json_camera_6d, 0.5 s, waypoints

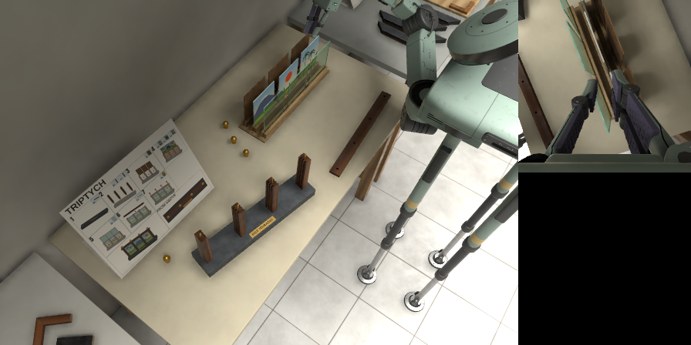R 188 -501 1602, -35 73 59, -52 -67 53, 20. Base. Camera 1360, 0 -53 -85
{"arm": {"position": [0.188, -0.501, 1.602], "rotation": [-0.778, 0.126, -0.616, -0.525, -0.669, 0.527], "gripper": 0.020}, "base": [0.000, 0.000, 0.000]}

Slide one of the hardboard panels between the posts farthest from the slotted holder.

{"arm": {"position": [0.162, -0.525, 1.682], "rotation": [-0.428, 0.110, -0.897, -0.798, -0.512, 0.318], "gripper": 0.020}, "base": [0.000, 0.000, 0.000]}
